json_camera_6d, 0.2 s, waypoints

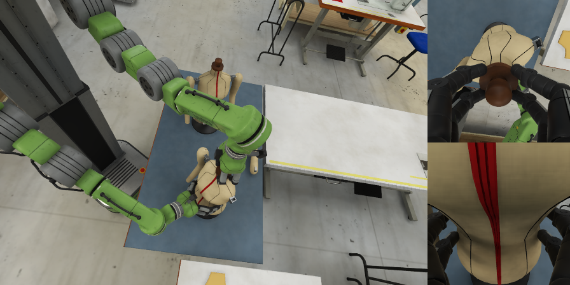R -17 207 853, 72 -22 66, 53 78 -33, 115, tips 18 -67 147, 18 64 147, -18 61 147, -18 -64 147. L 33 87 655, -15 47 87, 6 88 -47, 28, tips 19 22 146, 18 -22 145, -18 -23 145, -18 23 145. Base. Camera 1049, 15 -47 -87
{"right": {"position": [-0.017, 0.207, 0.853], "rotation": [0.439, -0.586, -0.681, 0.534, 0.780, -0.327], "gripper": 0.115, "thumb": [0.018, -0.067, 0.147], "index": [0.018, 0.064, 0.147], "middle": [-0.018, 0.061, 0.147], "ring": [-0.018, -0.064, 0.147]}, "left": {"position": [0.033, 0.087, 0.655], "rotation": [0.986, 0.022, 0.163, 0.057, 0.883, -0.465], "gripper": 0.028, "thumb": [0.019, 0.022, 0.146], "index": [0.018, -0.022, 0.145], "middle": [-0.018, -0.023, 0.145], "ring": [-0.018, 0.023, 0.145]}, "base": [0.000, 0.000, 0.000]}

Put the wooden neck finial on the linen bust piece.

{"right": {"position": [-0.016, 0.205, 0.856], "rotation": [0.437, -0.587, -0.682, 0.535, 0.779, -0.328], "gripper": 0.100, "thumb": [0.018, -0.063, 0.148], "index": [0.018, 0.057, 0.148], "middle": [-0.018, 0.053, 0.148], "ring": [-0.018, -0.052, 0.149]}, "left": {"position": [0.033, 0.089, 0.657], "rotation": [0.985, 0.020, 0.169, 0.062, 0.883, -0.465], "gripper": 0.014, "thumb": [0.019, 0.021, 0.146], "index": [0.018, -0.021, 0.145], "middle": [-0.018, -0.022, 0.145], "ring": [-0.018, 0.022, 0.145]}, "base": [0.000, 0.000, 0.000]}
